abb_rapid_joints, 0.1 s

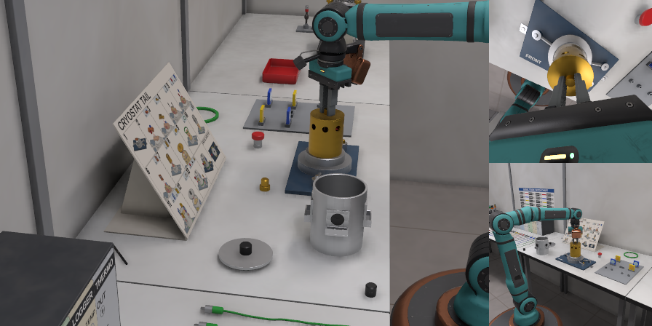R joints 32 -13 109 0 84 124, 453 -244 166, 0 -1 -100, 41 -91 1, 17. Camera 953 1374 827, -16 -89 -44, -99 17 1
MoveAbsJ [31.6,-12.9,109.0,-0.5,83.7,124.2], vmax, fine, tool0;
g_MoveTo 17.1;

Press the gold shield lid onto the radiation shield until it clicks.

MoveAbsJ [31.6,-12.8,110.0,-0.6,83.0,124.2], vmax, fine, tool0;
g_MoveTo 0.2;
